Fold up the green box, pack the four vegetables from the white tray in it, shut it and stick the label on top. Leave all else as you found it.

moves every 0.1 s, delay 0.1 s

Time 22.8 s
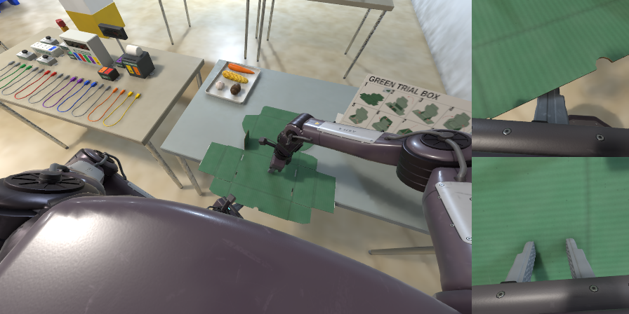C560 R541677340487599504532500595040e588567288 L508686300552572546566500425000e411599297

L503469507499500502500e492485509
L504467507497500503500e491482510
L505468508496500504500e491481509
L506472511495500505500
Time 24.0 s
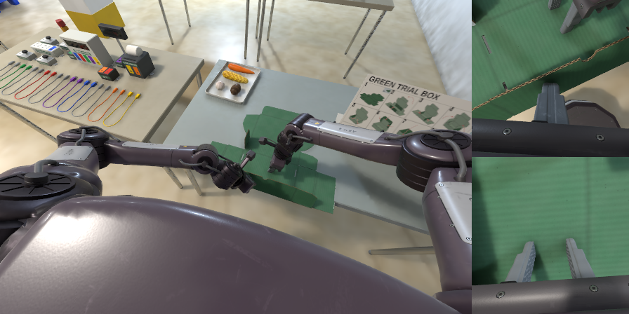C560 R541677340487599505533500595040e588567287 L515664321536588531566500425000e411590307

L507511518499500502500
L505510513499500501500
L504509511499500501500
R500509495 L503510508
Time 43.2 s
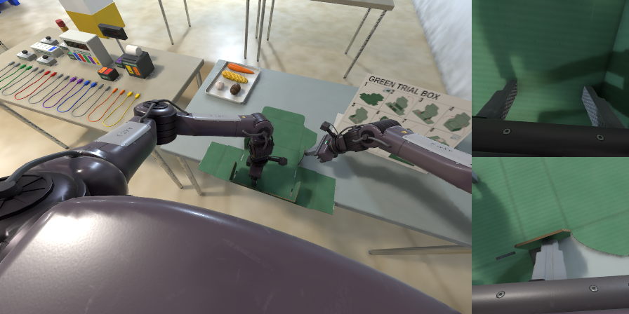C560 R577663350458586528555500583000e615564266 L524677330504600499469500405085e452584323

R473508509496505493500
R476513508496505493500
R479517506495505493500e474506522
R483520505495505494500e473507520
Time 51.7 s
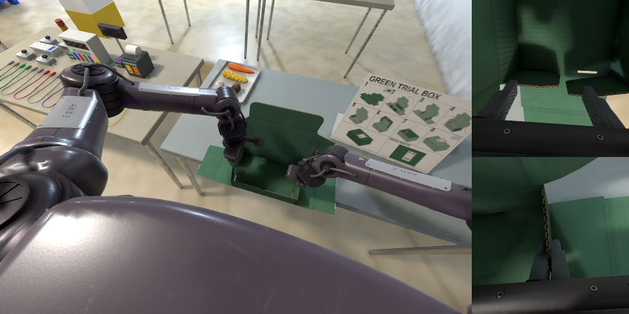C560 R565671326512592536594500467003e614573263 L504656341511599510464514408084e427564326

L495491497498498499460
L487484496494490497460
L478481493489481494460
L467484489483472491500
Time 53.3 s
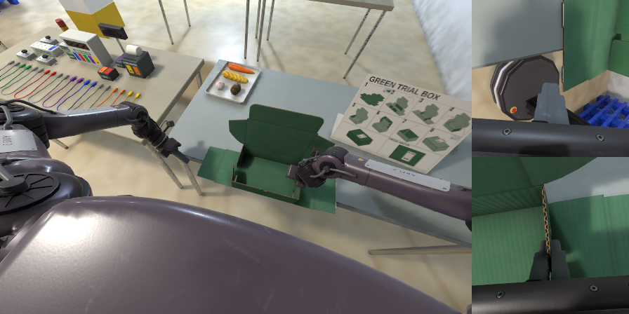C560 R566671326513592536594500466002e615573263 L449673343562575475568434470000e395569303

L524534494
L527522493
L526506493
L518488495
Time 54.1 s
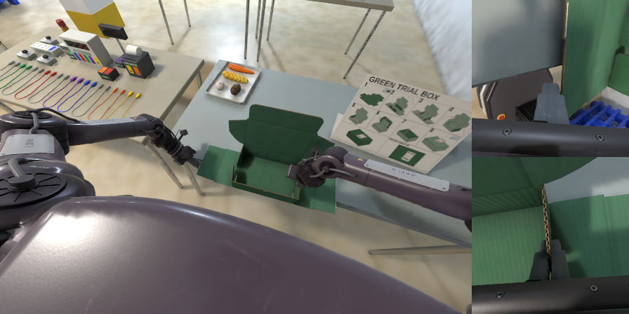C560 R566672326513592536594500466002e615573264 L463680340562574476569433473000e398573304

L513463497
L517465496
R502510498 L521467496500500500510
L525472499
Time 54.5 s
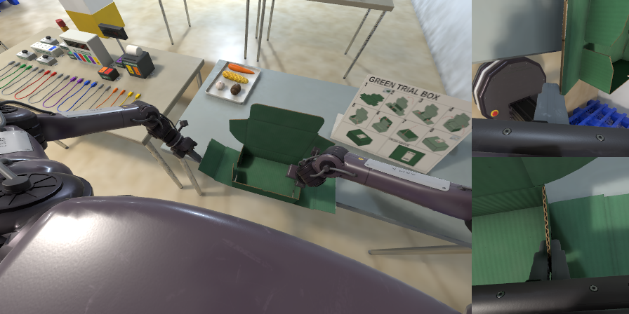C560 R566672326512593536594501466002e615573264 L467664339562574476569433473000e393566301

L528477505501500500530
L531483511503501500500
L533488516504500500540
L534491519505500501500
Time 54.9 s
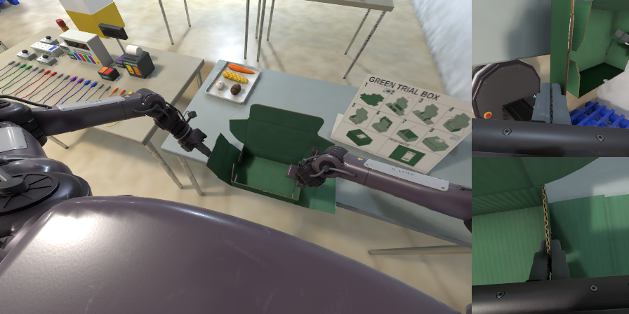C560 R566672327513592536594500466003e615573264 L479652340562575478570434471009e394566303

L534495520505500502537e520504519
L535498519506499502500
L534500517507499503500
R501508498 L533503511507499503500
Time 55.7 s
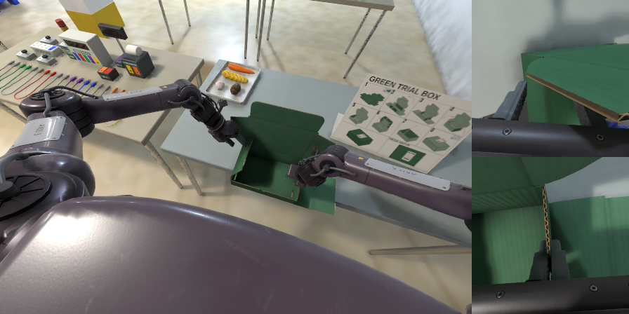C560 R566671326512593534594500466003e614573263 L506651352557582492574445462060e409571315

R500499499497500501500
hold
hold
hold
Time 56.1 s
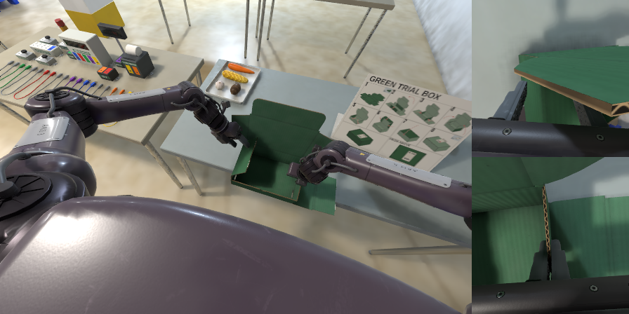C560 R566671326511595531594500466002e614572263 L508651351556583494575446461059e409571315

L501500496501499500500
L502502494502497502500
L505506492505495506500
L509509491508495509500
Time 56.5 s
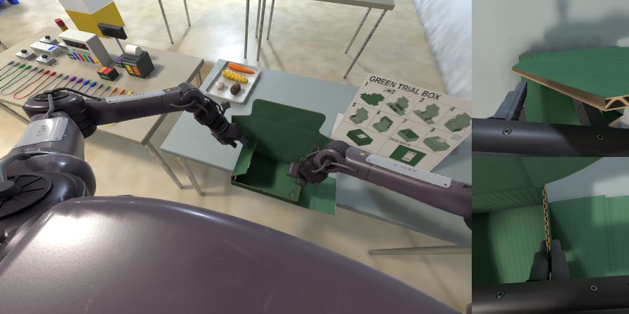C560 R566671326511595531594500466002e614572263 L508652350555583496576448462059e409571314

L511512492511495511500
L510513494512495513500
R499500499 L507515494511495514500
L505516495511495513500e527506511
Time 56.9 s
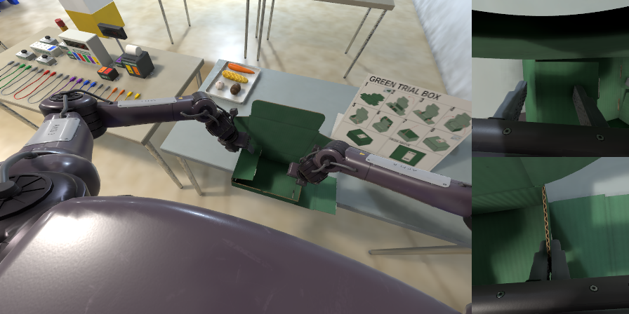C560 R566671326511595530594500466002e614572264 L512656348541590513586467462060e414574317

L501518496510495513500
L498519497509495513490
L495519498509495513500
L492518499509495514477
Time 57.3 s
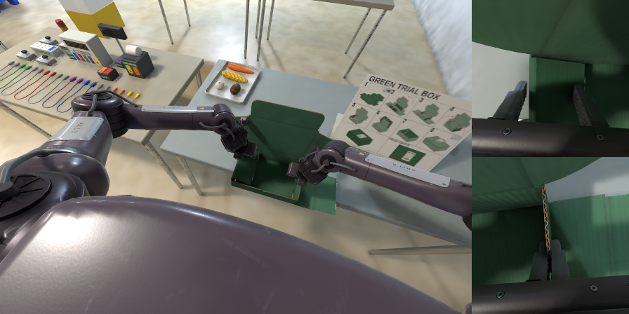C560 R566671326511595530594500466002e613572264 L513663347522593530593489466060e425577321

L489516500508494513500
L488512501506495511500
L489508501504496508500
L493505500503497506490
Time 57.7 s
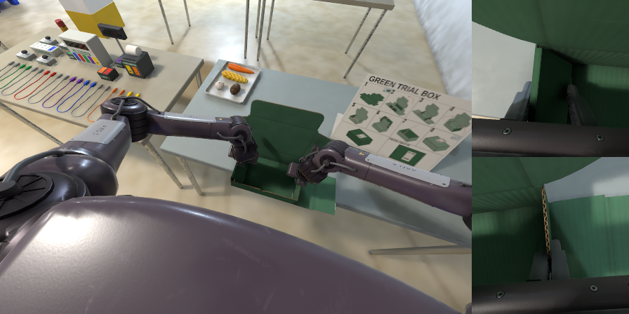C560 R566671326511595530594500466002e613572264 L509670348502591541596510473040e435582322

L494505500501499504462
L496504500
L497504500
L498504500
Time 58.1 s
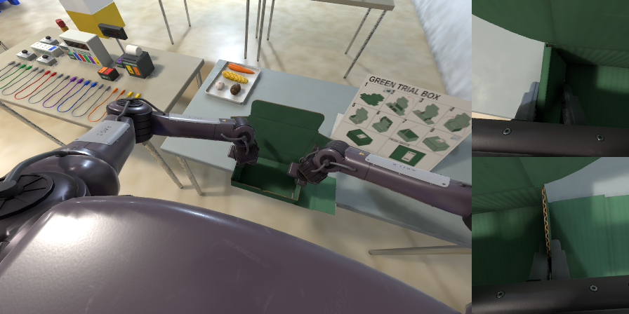C560 R566671326511595530594500466002e614573264 L508670348498590543596514474025e437582322

L499504500501499501500
L500503500
L500503500500500500500
L500502500499501498500
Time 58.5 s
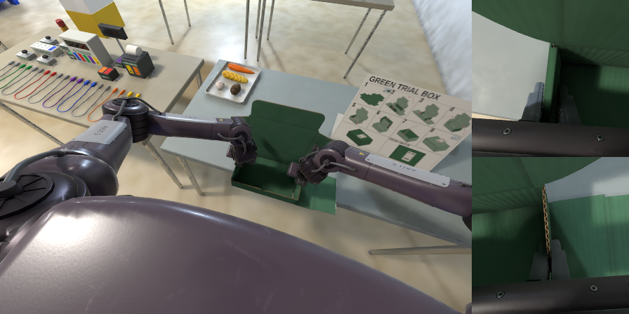C560 R566671326511595530594500466002e614573264 L507670349499590543596513474017e436582322

L500502500499501497500
L500502499499501497500
L500502499499501497500e496496501
L500502499499502498500
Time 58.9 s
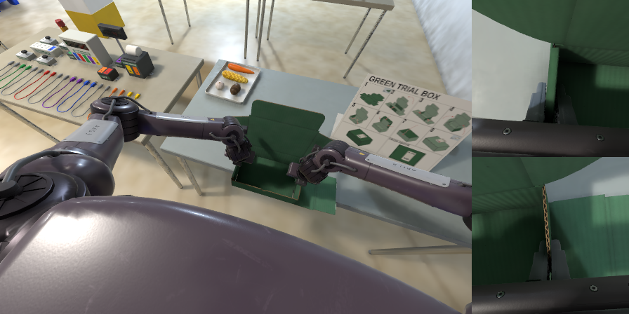C560 R566671326511595530594500466002e614573264 L507670349508591540596504471010e429580321

L499502499499502499500
L499501499499501499500
hold
hold
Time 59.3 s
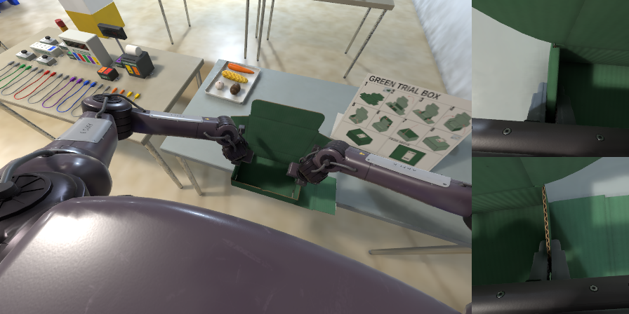C560 R566671326511595531594500466002e614572264 L507670349512591539595500469009e426578321

L500503499500501499508
L500505499
L499508499
L499512499
L499513499499501500500
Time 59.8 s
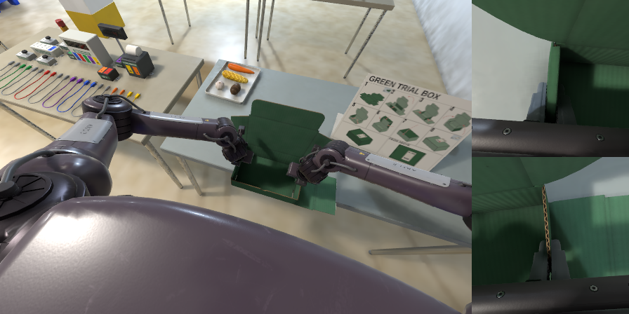C560 R566671326511595530594500466002e614572264 L507671349513591540595500469010e427579321

L500513498
L500512498
L500513498
L500515498
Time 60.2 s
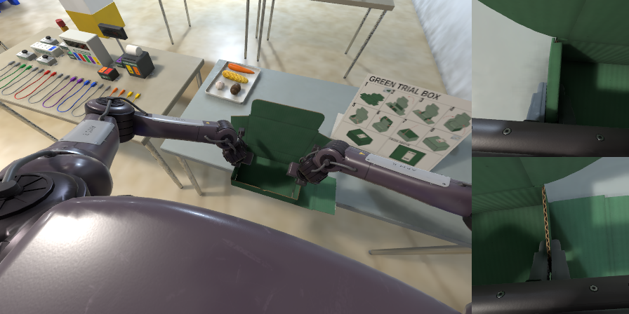C560 R566671326511595530594500466002e614572265 L507674349512591539595500469010e427580321

L500516498
L500516499500501499508
L500516499
L500516499
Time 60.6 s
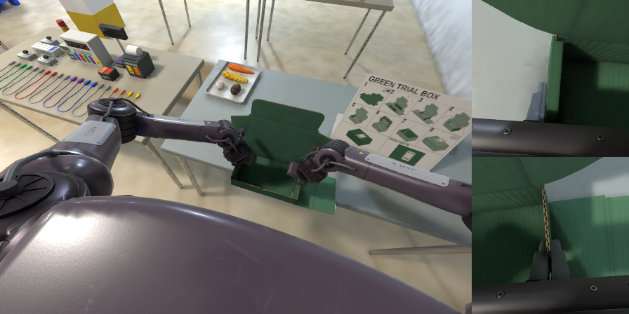C560 R566671327511595530594500466002e614573266 L508675350512592538595500469010e428581322

hold
L500514499
L500513499
L500510500
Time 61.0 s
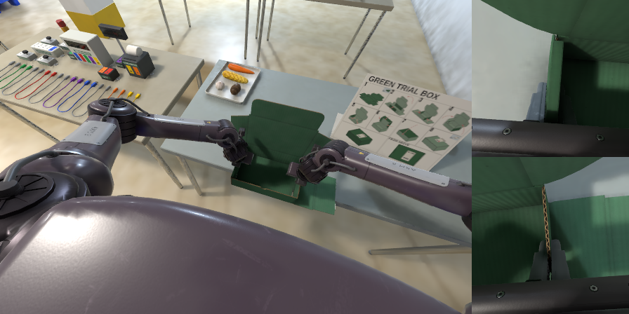C560 R566671327511595530594500466002e614573266 L507675350512592537595500469010e429581322

L500507500
L501506500
L501505500
hold
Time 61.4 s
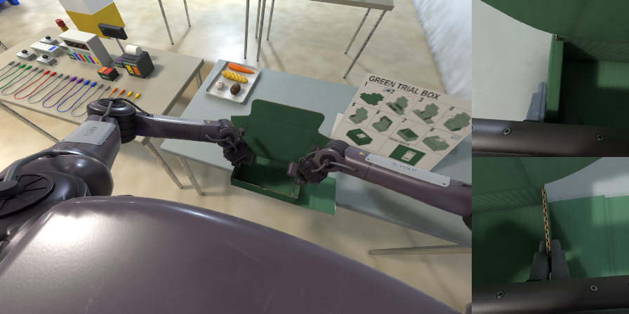C560 R566671326511595530594500466002e614572265 L507675349512592537595500469010e428581321

L501505500
hold
hold
R500500501500500500523
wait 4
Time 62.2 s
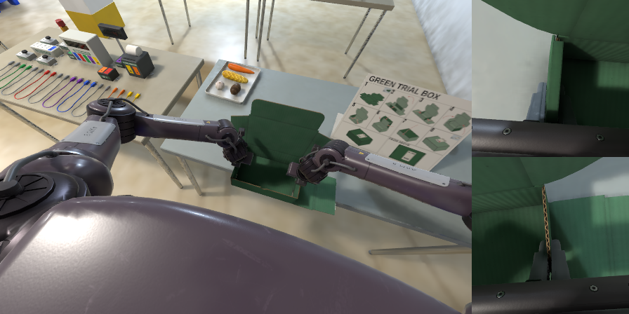C560 R566671326511595530594500466004e614572265 L507675349512592537595500469010e428581321

hold
R500500499
hold
R500496498
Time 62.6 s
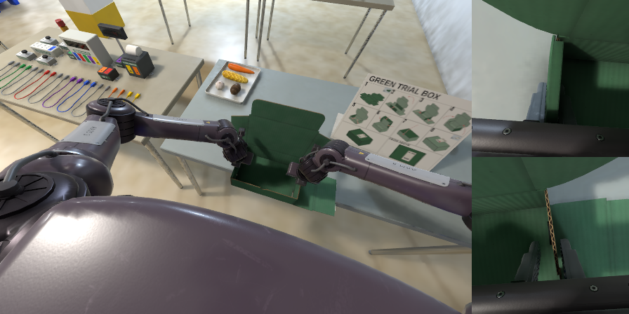C560 R566671326511595530594500466025e614572265 L507675349512592537595500469010e428581321

R499490496
R499480492500499502475
R501470485500499505500e516482485
R509466478499498511500e527475467
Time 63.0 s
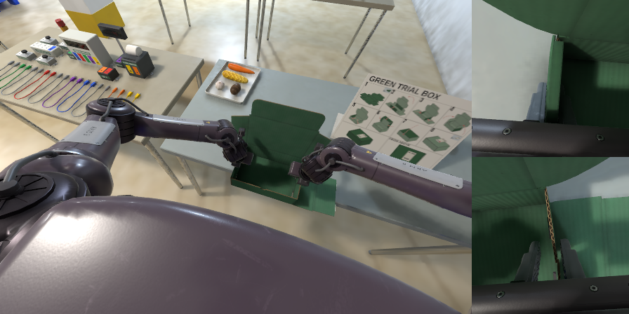C560 R566666324510595530594501467025e616571263 L507675349512592537595500469010e428581321

R519470471498496520500e535475440
R527478466498494526500e532479423
R534487464498494527500
R539499464498495525500
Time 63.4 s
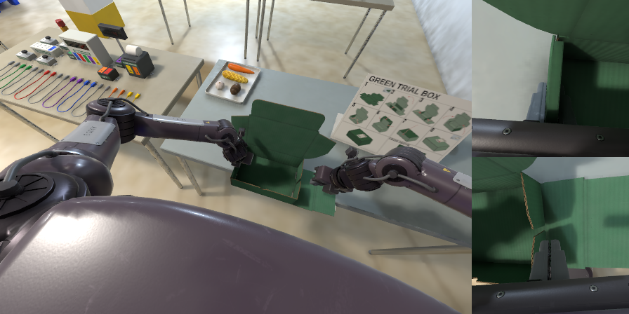C560 R575653311478594527591530472000e629560239 L507675349512592537595500469010e428581321

R542512466499497520500
R544522467499497515500
R544526467499498513500
R542526469499498513500
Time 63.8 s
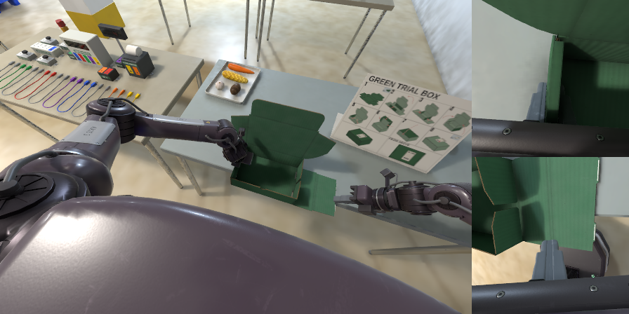C560 R594659296451584524581554476000e631558218 L507675349512592537595500468010e428581321

R538527471498498512500
R527529479499499509500
R508534490499499506500
R492538501e496521527
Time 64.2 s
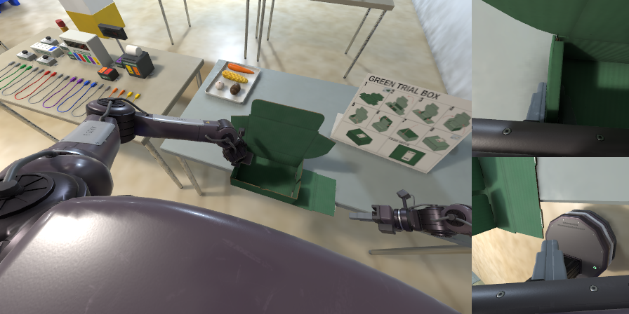C560 R608672285437575521571566477000e630561219 L507675349512592537595500468010e427581321

R482538509500500501500e493522525
R477530512e493520520
R474517511
R478500509
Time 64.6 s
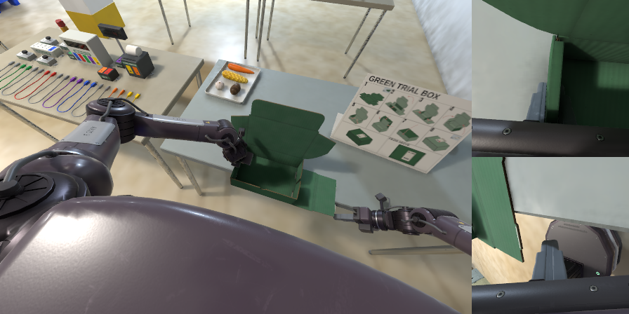C560 R600687289435574520570568477000e628571229 L507675349512592537595500468010e427581321

R486482506
R493470503
R495464503
R494463503
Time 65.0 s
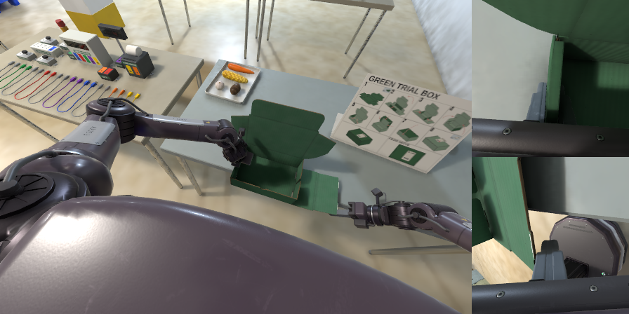C560 R595680291436574521570567477000e629568227 L507675349512592537595500468010e427581321

R491463504
R487463506
R483465508
R481469512500500500510
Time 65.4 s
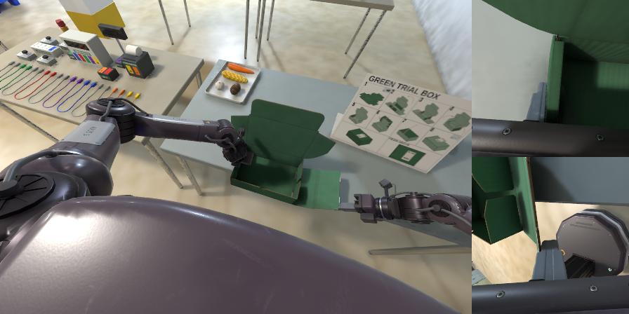C560 R591662293436574521570567477000e631561220 L507675349512592537595500469010e427581321

R481474517500500499500
R482479524501500498530
R484485531502500498500
R486490535503500497524e499501525
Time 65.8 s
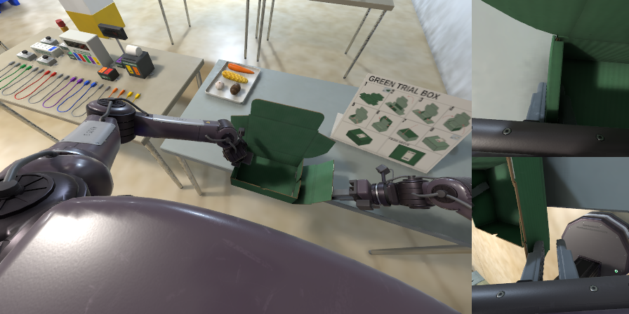C560 R584652300438575521572566477016e631559220 L507675349512592537595500469010e427581321

R487493536503500496500
R486496537503500495520
R485499536503501494500
R483501533504501493500
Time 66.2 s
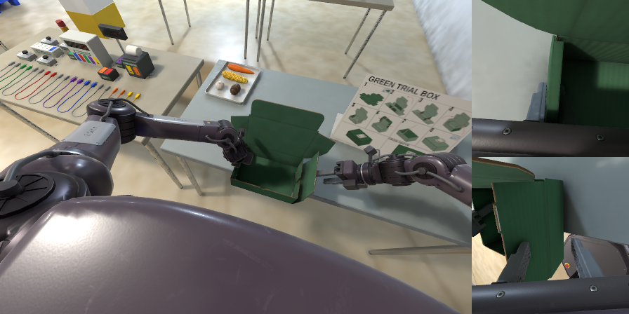C560 R577650318443578525576562480059e630561232 L507675349512592537595500469010e428581321

R480504526504501493500
R480505519504501494500
R484505511503501495500
R490503506
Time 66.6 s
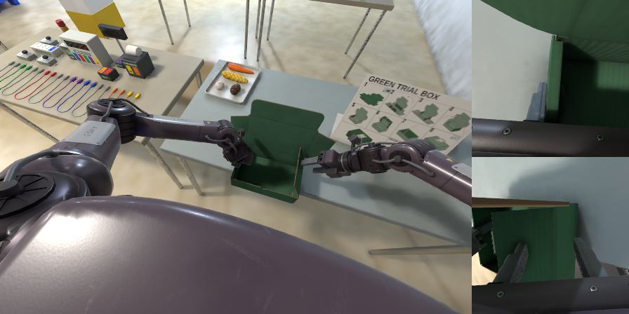C560 R570651327450581529581556483059e628564242 L507675349512592537595500470010e428581321

R495501503
R498500502
hold
hold
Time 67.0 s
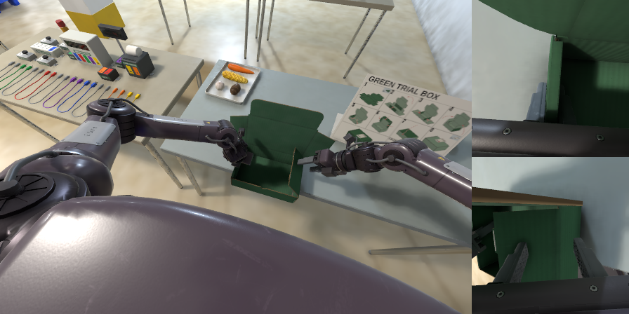C560 R568652329452582530582554483059e627565244 L507675349512592537595500470010e428581321

R498501502501500497500
R495503503501500495500
R491507505501502491500e495499515
R488510505501503486500
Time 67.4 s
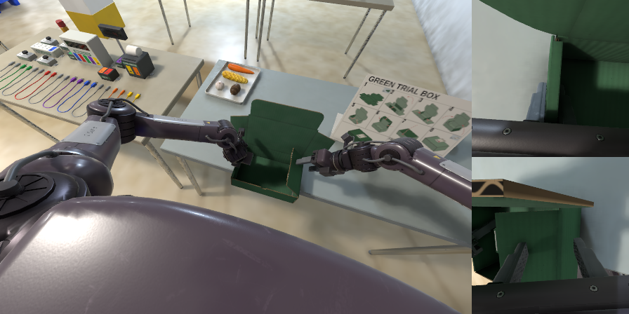C560 R567653330456584531585550483059e626565245 L507675349512592537595500470010e428581321

R489512504501504483500
R490513502501504482503
R493515500501504483500
R496517499501505484495
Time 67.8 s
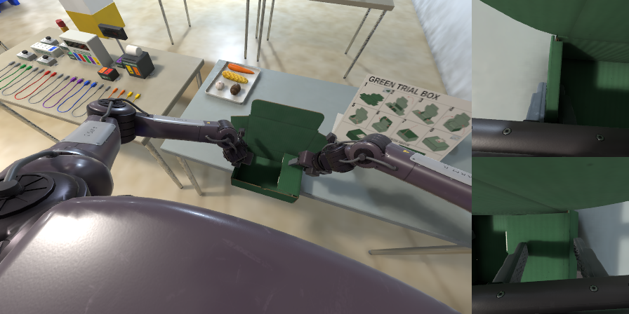C560 R563657331477591535593531480059e623566254 L507675349512592537595500469010e428581321

R499518497500505484500
R501517497500505484487
R503517496499506484500e480509525
R503518495499506486486e478510524
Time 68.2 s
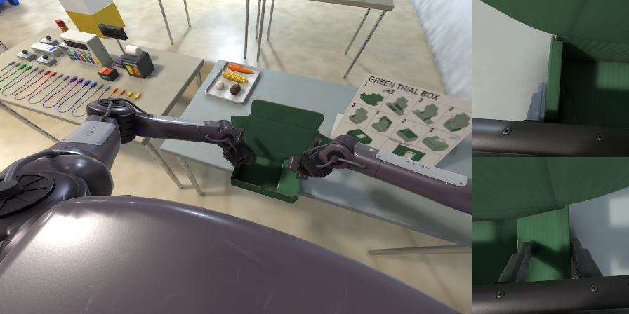C560 R563665331506593537596505472050e616569263 L507675349512592537595500469010e428581321

R507516495498505487500
R505514495498504490500
R505511495499503493500
R503506496499502496490
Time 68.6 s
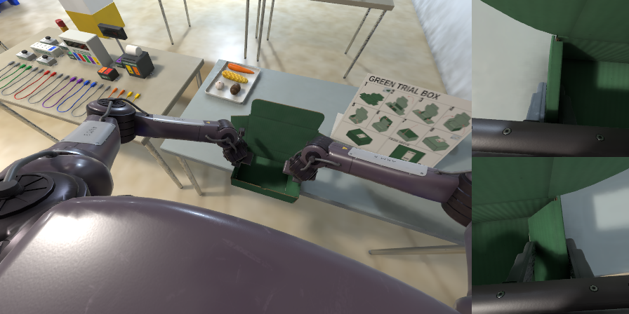C560 R566670329525591534593487465038e608572271 L507675349512592537595500469010e428581321

R503504497499502498462
hold
R503503498
R503503499
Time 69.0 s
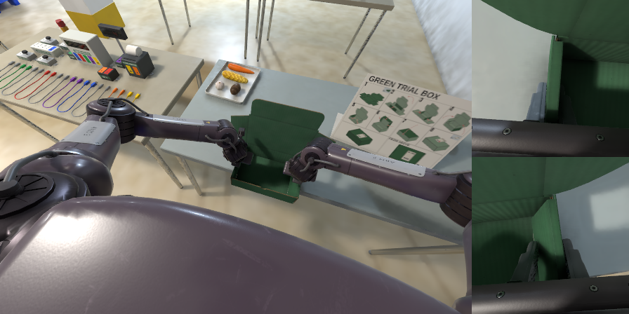C560 R567670329526590535592487464030e607573272 L507675349512592537595500469010e428581321

R503503499498501497500
R503503499498500498500
R502503499498500499500
R501503500498500500500
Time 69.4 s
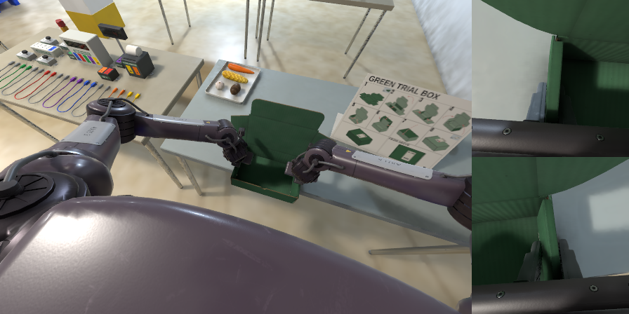C560 R568670329524590536593489465019e609572270 L507675349512592537595500469010e428581321

R499504500499499502500
R498504501499499503500
R498503500500499504500
R498503500500499504500
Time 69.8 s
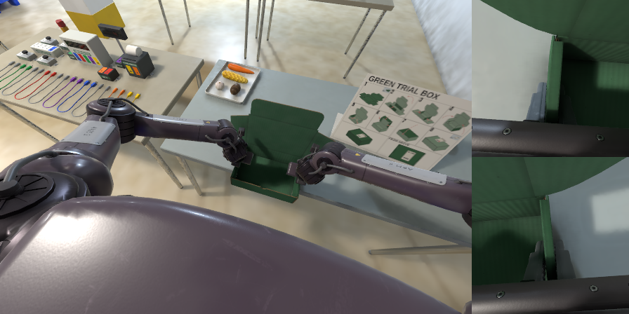C560 R567670329516591538595496468011e613571267 L507675350512592538595500469010e428581321

R499503500499499502500
R499502500499499501500
hold
hold
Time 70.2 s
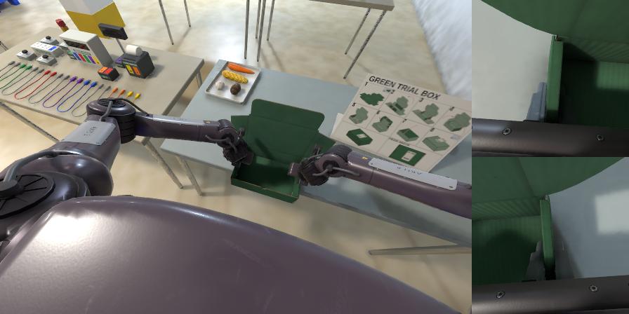C560 R568670329513591539595500470009e615571264 L507675349512592537595500469010e428581321

R499504500499500501508
R499506500
R499510500e497502503
R499515500e497503503
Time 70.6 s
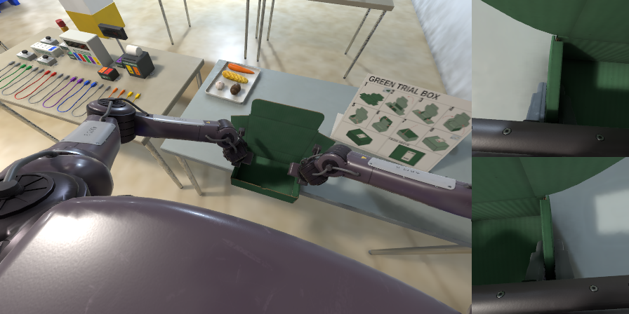C560 R568670329513591539595500470010e615571264 L507675350512592537595500469010e428581321

R499515500
R499514500
R499513499
R499513499
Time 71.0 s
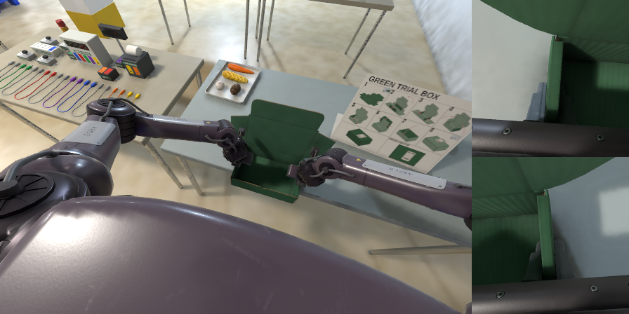C560 R568674329513591538595499469010e614572265 L507675349512592538595500469010e428581321

R499513499
R499514499
hold
hold
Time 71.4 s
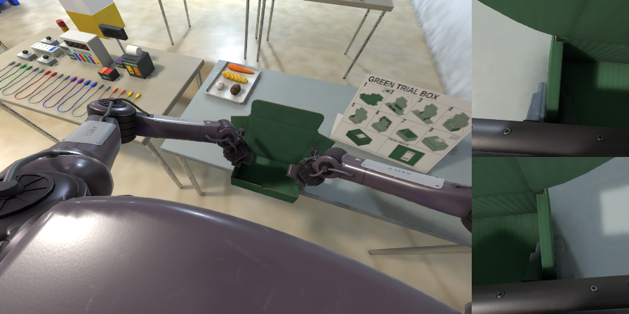C560 R568675330512592537595500469010e614573266 L508675350512592538595500469010e428581322

R499511500
R499509500
R499507500
R499505500
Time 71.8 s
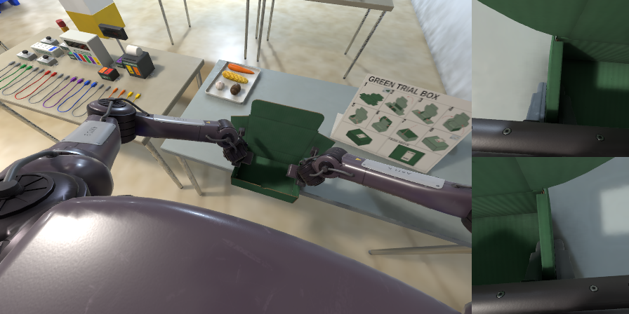C560 R568675330512592537595500469010e614573266 L507675350512592538595500469010e428581322

hold
hold
R499501500502499500506 L500502498501501499506
R499496500 L500496498
